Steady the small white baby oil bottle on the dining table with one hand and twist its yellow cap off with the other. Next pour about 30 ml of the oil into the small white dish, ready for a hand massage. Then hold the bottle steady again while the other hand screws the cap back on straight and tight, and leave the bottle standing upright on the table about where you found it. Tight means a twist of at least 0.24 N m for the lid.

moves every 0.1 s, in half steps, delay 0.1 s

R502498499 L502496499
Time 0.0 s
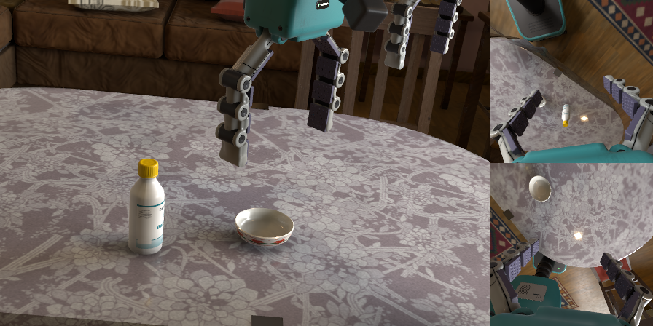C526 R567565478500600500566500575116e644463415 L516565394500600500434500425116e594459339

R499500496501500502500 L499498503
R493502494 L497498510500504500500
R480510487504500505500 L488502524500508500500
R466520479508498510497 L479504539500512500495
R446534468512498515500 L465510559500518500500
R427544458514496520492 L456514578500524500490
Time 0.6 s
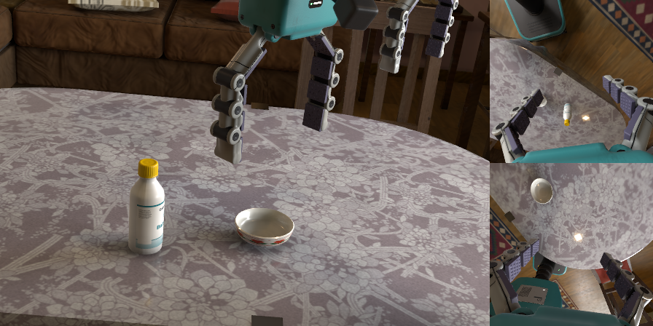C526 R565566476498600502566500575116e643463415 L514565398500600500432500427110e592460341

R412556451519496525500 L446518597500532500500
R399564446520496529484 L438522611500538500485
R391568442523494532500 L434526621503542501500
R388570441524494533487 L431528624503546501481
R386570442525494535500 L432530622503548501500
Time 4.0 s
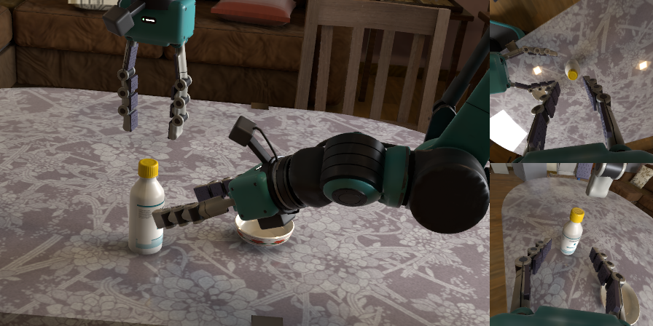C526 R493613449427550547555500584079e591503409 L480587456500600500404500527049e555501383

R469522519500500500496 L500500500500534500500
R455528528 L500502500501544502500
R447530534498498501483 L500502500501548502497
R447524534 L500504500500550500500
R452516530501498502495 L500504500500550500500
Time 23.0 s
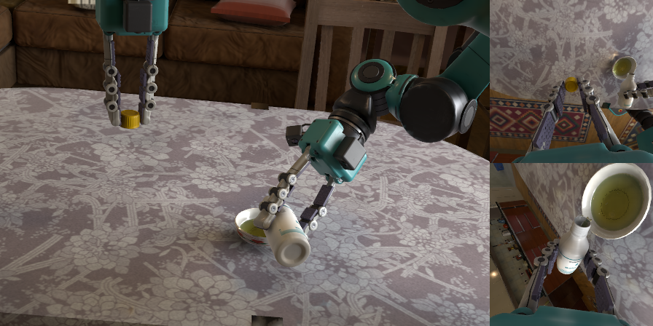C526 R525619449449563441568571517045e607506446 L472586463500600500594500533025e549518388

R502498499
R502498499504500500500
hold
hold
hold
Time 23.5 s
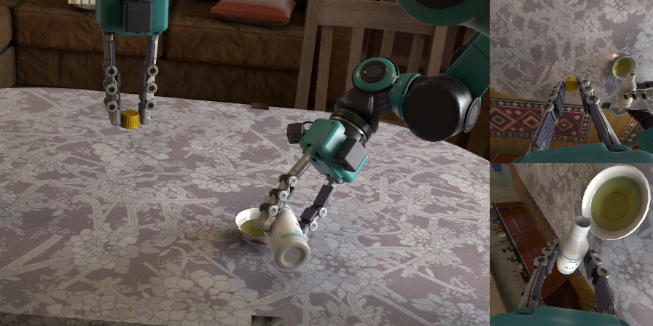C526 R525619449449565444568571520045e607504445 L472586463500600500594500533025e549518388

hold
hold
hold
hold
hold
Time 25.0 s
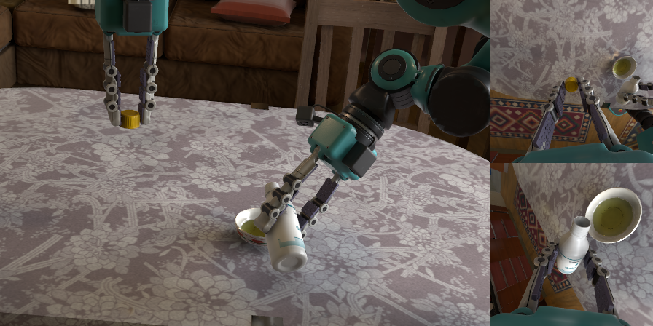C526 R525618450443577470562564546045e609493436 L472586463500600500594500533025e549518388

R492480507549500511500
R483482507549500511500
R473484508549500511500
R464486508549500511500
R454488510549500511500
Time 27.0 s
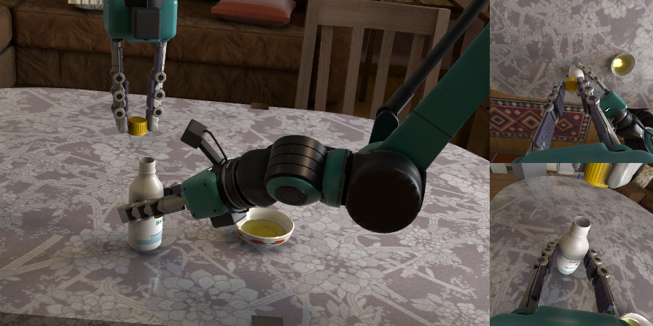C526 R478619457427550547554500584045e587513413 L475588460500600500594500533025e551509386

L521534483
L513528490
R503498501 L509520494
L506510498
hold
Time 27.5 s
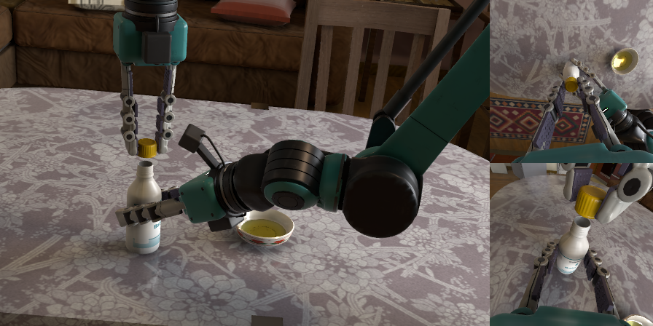C526 R478620457427550547554500584045e586515413 L478594457500600500594500533025e553505384

hold
hold
hold
hold
hold
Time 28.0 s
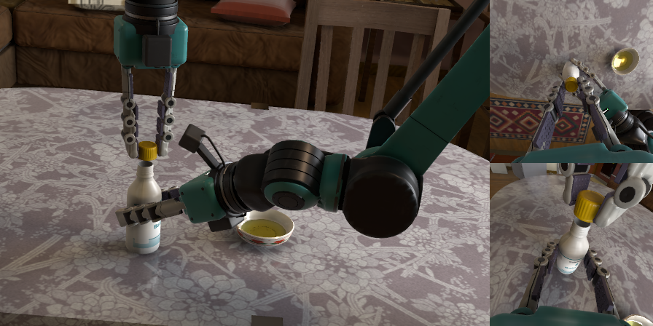C526 R478620457427550547554500584045e586515413 L478594457500600500594500533025e553505384

L501496502
hold
hold
L503496501
hold
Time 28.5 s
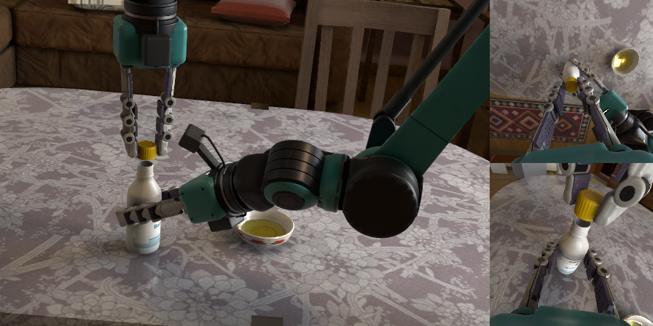C526 R478620457427550547554500584045e586515413 L478594457501600500594500533025e552505384

hold
L502498499
L502504499
L501508497
L504510499
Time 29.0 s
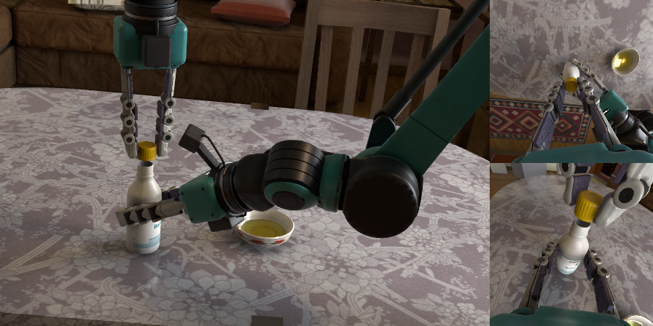C526 R478620457427550547554500584045e586515413 L478595457500600500594500533025e552506385

L504510499
L502510499
L503510501
L502510499
L502512499
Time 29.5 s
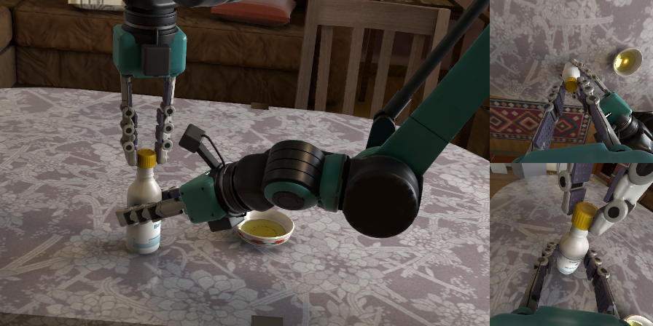C526 R478620457427550547554500584045e586515413 L478598457500600500594500533025e552506385

L502512499
L503508501
L503504501
hold
hold
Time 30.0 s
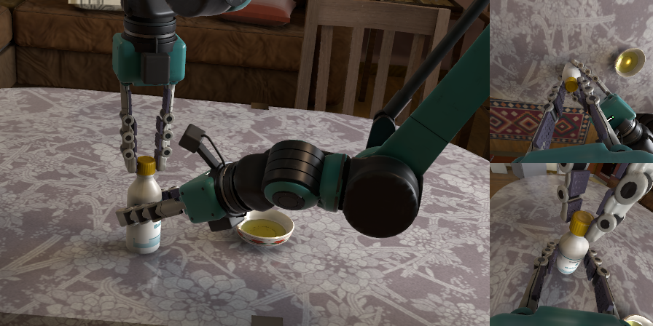C526 R478620457427550547554500584045e586515414 L478600457501600500594500533025e552508385

L503498501500522500500
L503498501500550500500
L503498501500586500500
L502498499502616499500
L502498499502636499500
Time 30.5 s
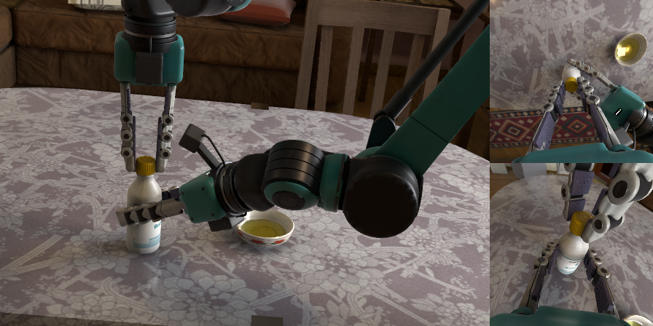C526 R478620457427550547554500584045e586515414 L478600457500600499600500504025e552508385

L502500499502646499500
L503500501500650500500
L503500501500652500500
L503500501500652500500
L502500499500652500500
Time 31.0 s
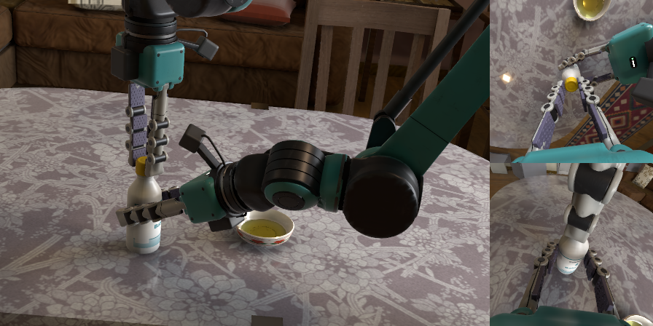C526 R478620457427550547554500584045e586515414 L478600457500600499558499419025e552508385

L502500499500652500500
L502500499500652500500
L503500501500652500500
L503500501500652500500
L503500501500654500500
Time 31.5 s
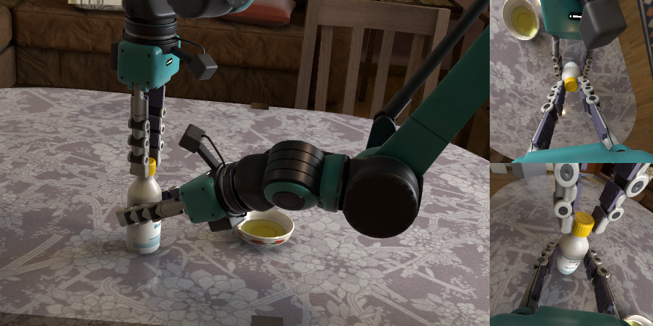C526 R478620457427550547554500584045e586515414 L478600457500600500451500413025e552507385

L502500499500654500500
L502500499500654500500
L502500499500652500500
L502500499500652500500
L502500499500652500500
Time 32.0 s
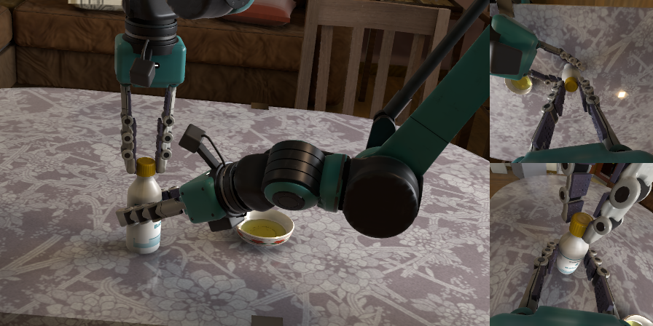C526 R478620457427550547554500584045e586515414 L478600457500600500401500488025e552507385

L503500501500652500500
L503500501500650500500
L503498501500638500500
L502498499500620500500
L502498499500594500500
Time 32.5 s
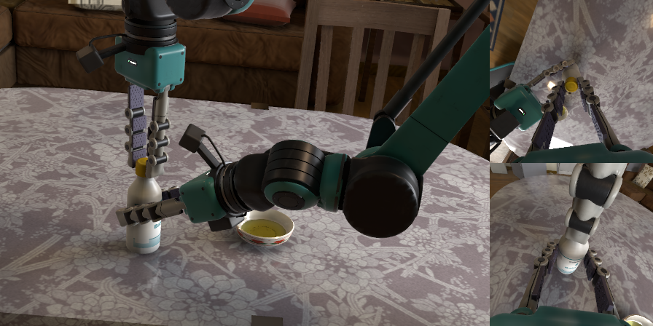C526 R478620457427550547554500584045e586515414 L478601457500600500436500577025e552508385

L502498499500568500500
L502498499500546500500
L502498499500528500500
L503498501500516500500
hold
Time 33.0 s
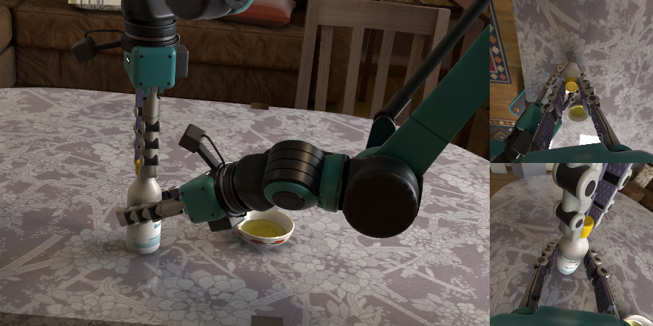C526 R478620457427550547555500584045e586515413 L478601457500600500471500596025e552508385

hold
R502498499500496500500
hold
hold
L502498499
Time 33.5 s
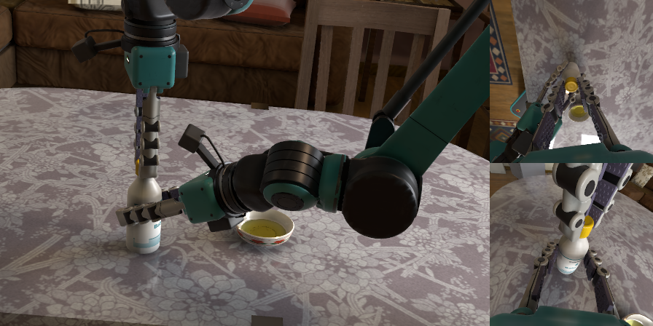C526 R478620457428550548555500583045e586515413 L478601457500600500472500596025e552508385

L502498499500504500524
hold
hold
hold
hold
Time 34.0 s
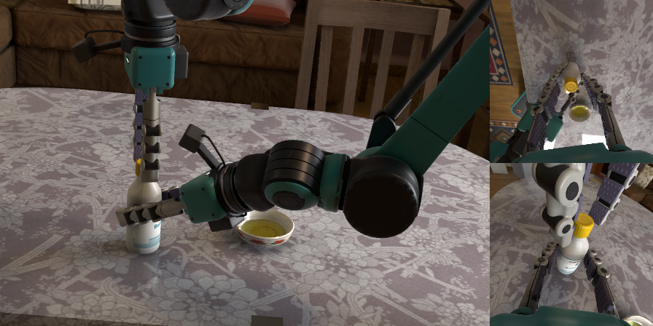C526 R478620457427550547554500584045e586515414 L478601457500600500473500596050e552508385

hold
R503498501500500500530
hold
hold
hold
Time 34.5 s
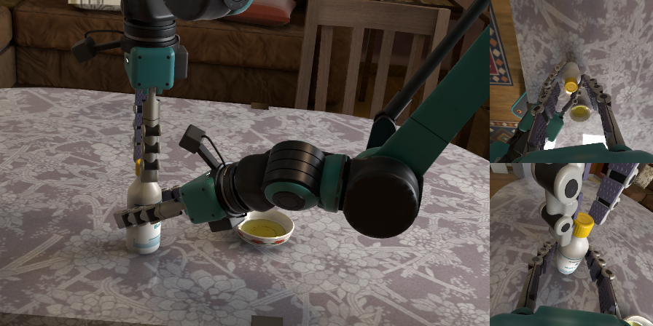C526 R478621457427550547554500584068e586515414 L478601457500600500474500597050e552508385

R502496499
hold
hold
L503490501
L503482501
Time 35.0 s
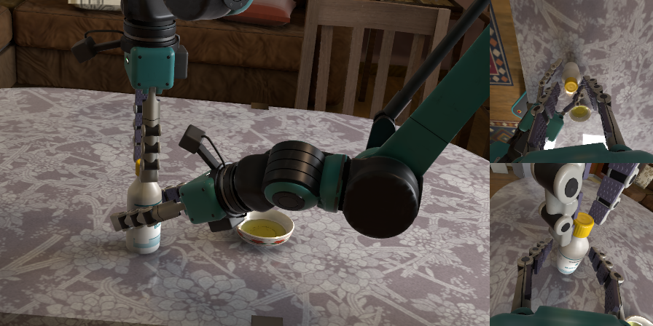C526 R478621457427550547554500584075e586515414 L478601457500600500474500597050e552508385

R507494497 L504464500
R516492491 L504448499
R529488482 L504428499
R543482472 L502416499
R557472464 L502414499
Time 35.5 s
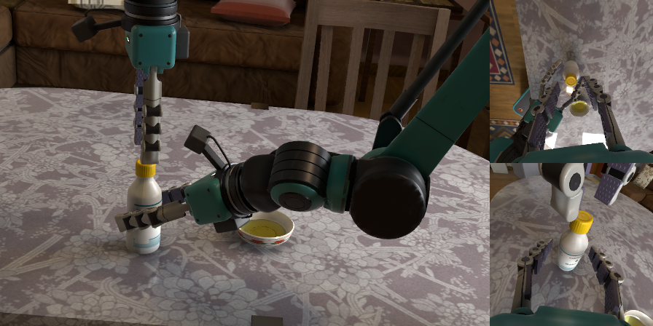C526 R480620456427550547554500584075e587514413 L478593457500600500474500597050e553505384

R565464459 L502424499
R564460460 L504440499
R557458464 L504458500
R542464475
R528474483 L503486501
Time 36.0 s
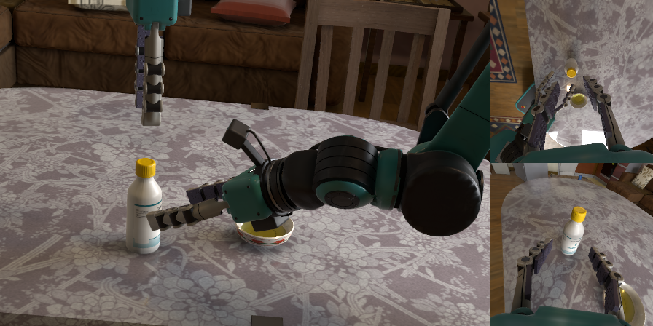C526 R492613448427550547554500584075e590505410 L478580457501600500474500597050e554501383

R515484490
R509490494
hold
hold
hold
